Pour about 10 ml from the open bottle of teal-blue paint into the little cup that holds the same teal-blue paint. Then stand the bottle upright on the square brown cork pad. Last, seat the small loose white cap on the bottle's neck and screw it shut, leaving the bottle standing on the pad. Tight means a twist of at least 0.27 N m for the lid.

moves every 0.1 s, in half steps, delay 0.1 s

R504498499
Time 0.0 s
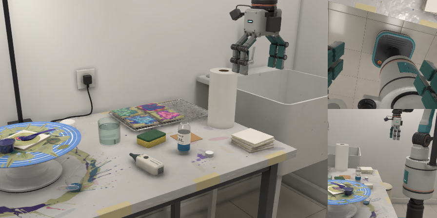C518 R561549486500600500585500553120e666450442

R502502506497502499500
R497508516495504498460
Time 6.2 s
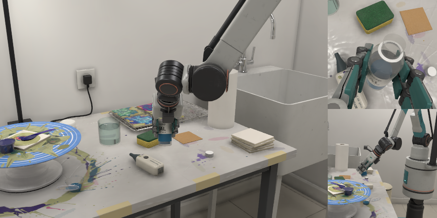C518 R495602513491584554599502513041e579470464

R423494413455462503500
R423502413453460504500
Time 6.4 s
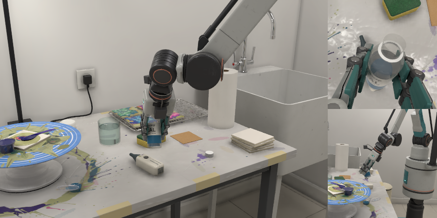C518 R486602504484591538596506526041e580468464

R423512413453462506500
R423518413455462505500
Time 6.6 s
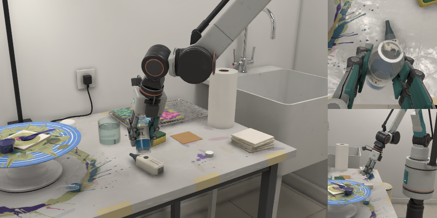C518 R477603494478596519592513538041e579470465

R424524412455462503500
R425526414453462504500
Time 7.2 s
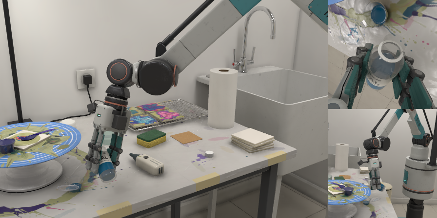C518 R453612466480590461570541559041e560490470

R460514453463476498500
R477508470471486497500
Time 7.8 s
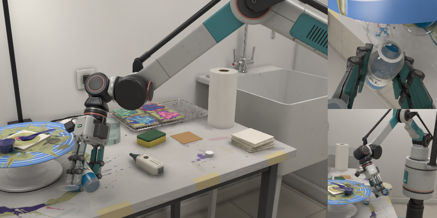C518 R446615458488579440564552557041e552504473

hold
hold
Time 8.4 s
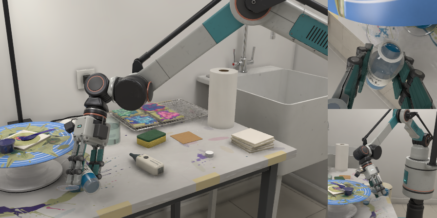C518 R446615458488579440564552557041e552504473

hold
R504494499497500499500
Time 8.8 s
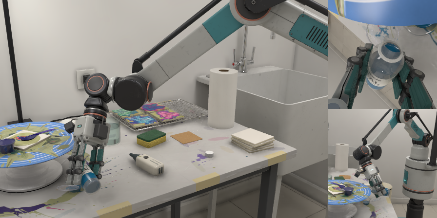C518 R446615458490578438565553555041e552505474

R502492499481500488500
R502492499483500489500
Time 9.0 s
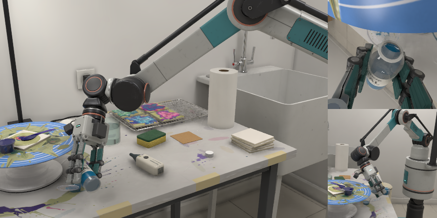C518 R446614458494573432567553551041e550510475

R502492499488500491500
R502492499492500494500
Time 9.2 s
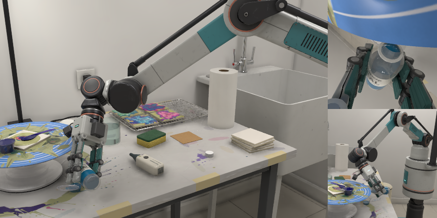C518 R446614458496570429569553549041e549512476

R502494499495500498500
hold
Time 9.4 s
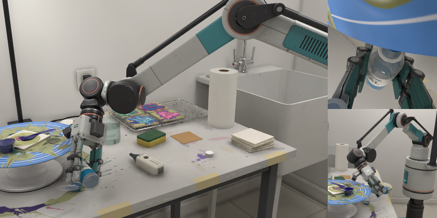C518 R446613458497569427570553548041e549513477

hold
hold
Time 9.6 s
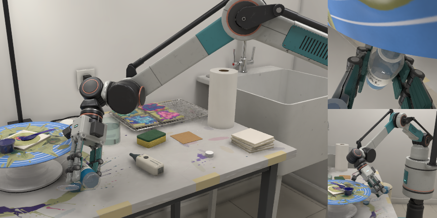C518 R446614458497569427570553548041e549514477

hold
hold
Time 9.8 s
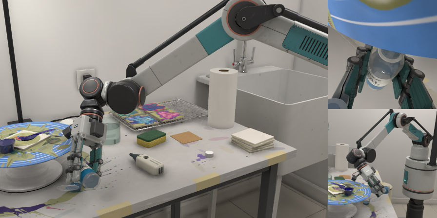C518 R446614458497569427570553548041e549514477

hold
hold
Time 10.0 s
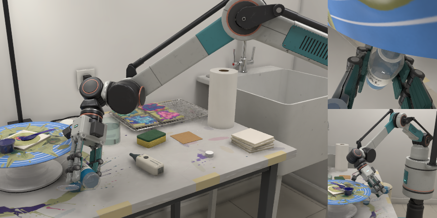C518 R446614458497569427570553548041e549514477

hold
hold
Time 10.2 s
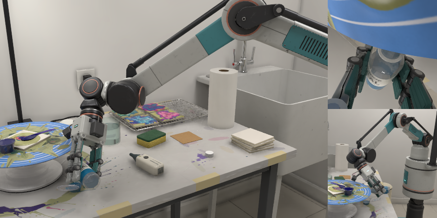C518 R446614458497569427570553548041e549514477

hold
hold
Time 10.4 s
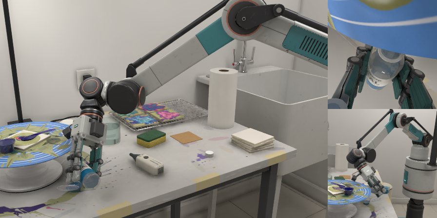C518 R446614458497569427570553548041e549514477

hold
hold
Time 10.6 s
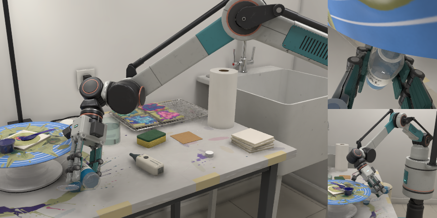C518 R446614458497569427570553548041e549514477

hold
hold
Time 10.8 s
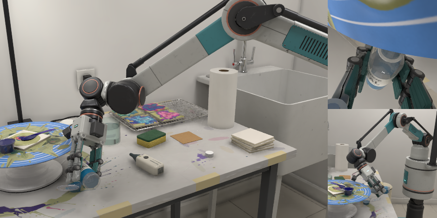C518 R446614458497569427570553548041e549514477

hold
R502494499497500499500
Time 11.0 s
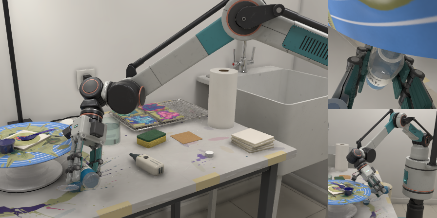C518 R446614458497569427570553548041e549514477

R502492499497500497500
hold
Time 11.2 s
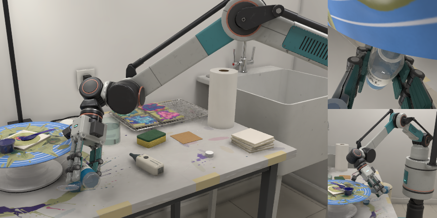C518 R446613458498568427571553547041e549514477

hold
R504496499498500501500
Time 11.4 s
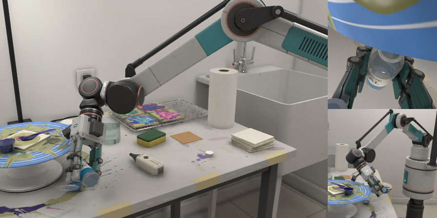C518 R446613458498568426571553547041e549514477

hold
R503496501
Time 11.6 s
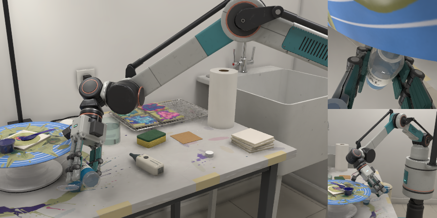C518 R446613458498567426571553546041e549515477

hold
hold
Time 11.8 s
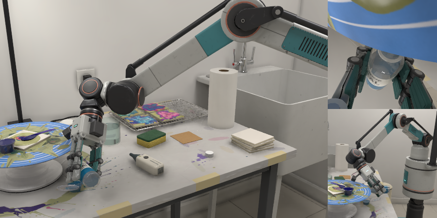C518 R446613458498567426571553546041e549515477

R502500499514500510500
R502506499528500518500
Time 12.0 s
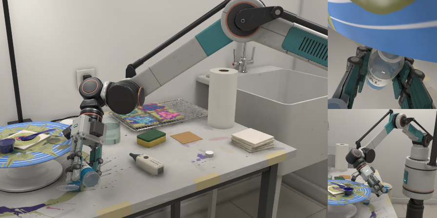C518 R446614458496570429569553548041e549512477

R504506499531500521500
R503504501528500520500
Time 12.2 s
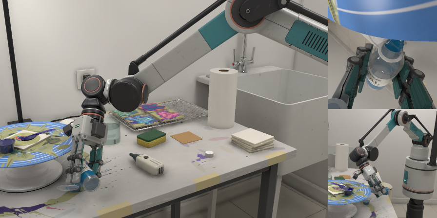C518 R446615458490577437565553555041e551506474

R501502502522500515500
R503500501514500510500
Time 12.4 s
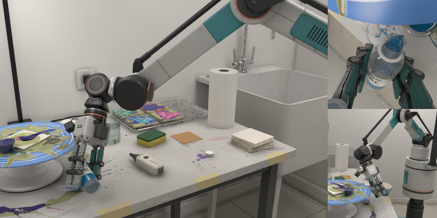C518 R446616458486582444562552559041e553502472

R503496501508500506500
hold
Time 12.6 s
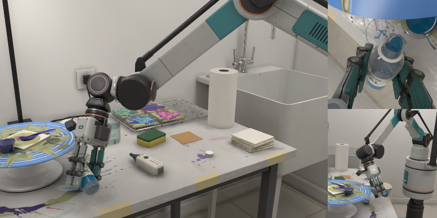C518 R446616459484583447561551561041e554501471

R502496499500500500500
hold
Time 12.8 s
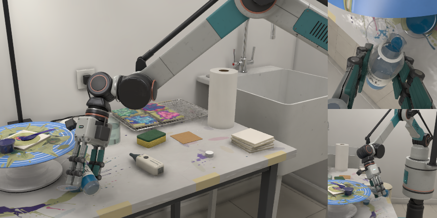C518 R446616459484583447561551561041e554501471

hold
hold
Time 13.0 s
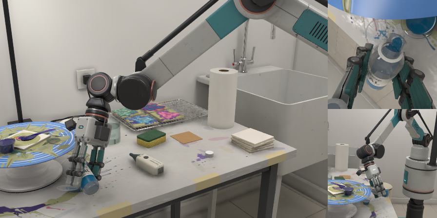C518 R446616459484583447561551561041e554501471

hold
hold
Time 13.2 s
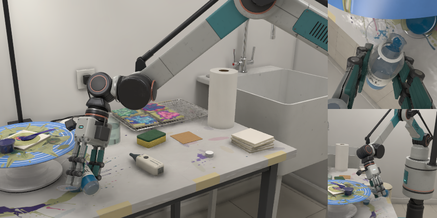C518 R446616459484583447561551561041e554501471

hold
hold
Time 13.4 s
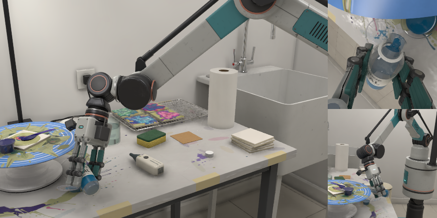C518 R446616459484583447561551561041e554501471

hold
R509490507503502501500
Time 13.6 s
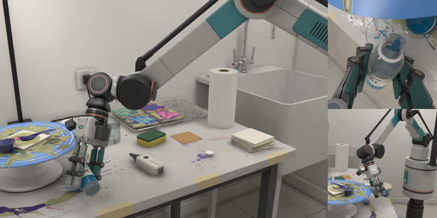C518 R446616459484583447561551561041e554501471

R518486521506506500500
R532478544515512499500
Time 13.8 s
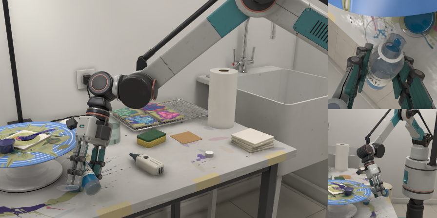C518 R447615461483584449562550561041e555498471

R546474564521518499500
R558470579527522499500
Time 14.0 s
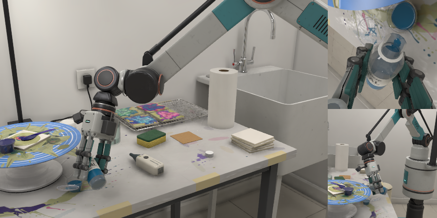C518 R452612468480588457566545560041e560492472

R565470587532524499500
R567470593534526499500
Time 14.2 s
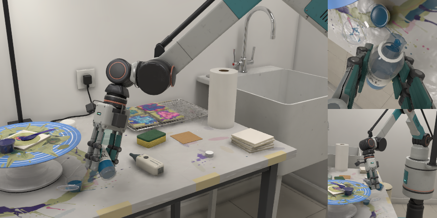C518 R459609477477592469572538559041e566484472

R567472595534526499500
R567476595534524499500
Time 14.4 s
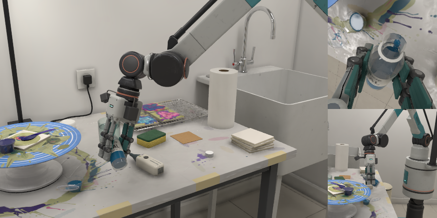C518 R466607488475595483578530555041e572477472

R569478594534526499500
R570478596534526499500
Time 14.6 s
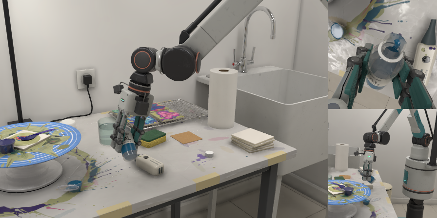C518 R474605498474597498583524551041e577473472

R570482596535526498500
R568486597535526498500
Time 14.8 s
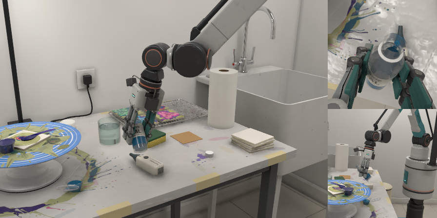C518 R481603509475596512587517545041e581469473

R568490597536526500500
R569496599536528500500
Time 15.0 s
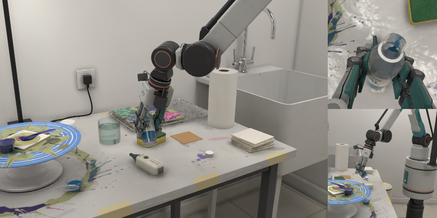C518 R488602520477593527592512539041e584468473

R569500599536528500500
R566506598538528499500
